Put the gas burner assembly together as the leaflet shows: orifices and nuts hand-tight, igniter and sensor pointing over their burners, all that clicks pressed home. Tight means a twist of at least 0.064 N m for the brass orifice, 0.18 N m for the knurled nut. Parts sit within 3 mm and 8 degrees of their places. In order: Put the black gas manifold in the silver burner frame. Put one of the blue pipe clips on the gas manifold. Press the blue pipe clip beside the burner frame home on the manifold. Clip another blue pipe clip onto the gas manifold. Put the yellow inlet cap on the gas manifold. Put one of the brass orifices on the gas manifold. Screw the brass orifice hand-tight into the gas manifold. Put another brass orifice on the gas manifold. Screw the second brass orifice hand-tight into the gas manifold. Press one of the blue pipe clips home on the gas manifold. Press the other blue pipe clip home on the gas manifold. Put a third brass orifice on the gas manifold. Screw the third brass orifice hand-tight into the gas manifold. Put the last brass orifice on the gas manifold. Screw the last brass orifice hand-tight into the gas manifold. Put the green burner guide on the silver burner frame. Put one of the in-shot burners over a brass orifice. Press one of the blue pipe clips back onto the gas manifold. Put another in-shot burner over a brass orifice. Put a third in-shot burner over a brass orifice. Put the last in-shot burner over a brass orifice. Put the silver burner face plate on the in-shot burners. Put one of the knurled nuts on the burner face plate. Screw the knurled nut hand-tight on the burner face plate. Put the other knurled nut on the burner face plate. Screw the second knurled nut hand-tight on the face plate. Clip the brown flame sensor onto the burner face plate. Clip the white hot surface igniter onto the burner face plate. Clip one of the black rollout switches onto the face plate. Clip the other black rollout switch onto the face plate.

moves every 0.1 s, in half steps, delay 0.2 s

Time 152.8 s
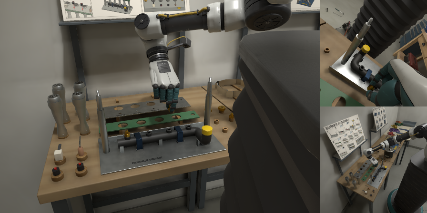C526 R506575404501600500529500404002t515535624i516559625m506545562r490542556l478541551e559505388

R455510432500502500500
R471508453
R487504476
hold
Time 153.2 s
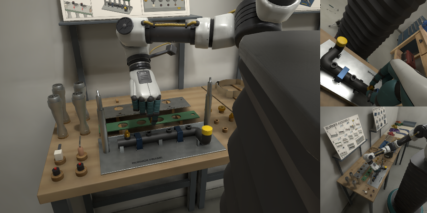C526 R493577388500600500527500404002t515535624i516559625m506545562r490542556l478541551e552515379

hold
hold
hold
hold
